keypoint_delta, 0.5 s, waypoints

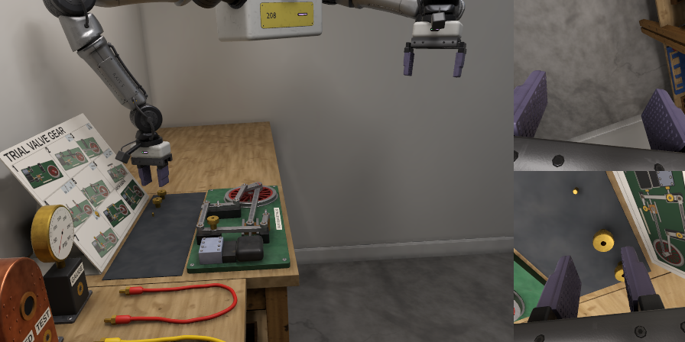R -300 367 1097, 0 100 0, -95 0 31, 42. L 389 106 982, -11 99 -11, -84 -3 54, 94. Base. Camera 450, -2 31 95, 100 6 0

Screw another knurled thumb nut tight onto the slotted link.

R497553504502500503500500496 L500500500 B500500500
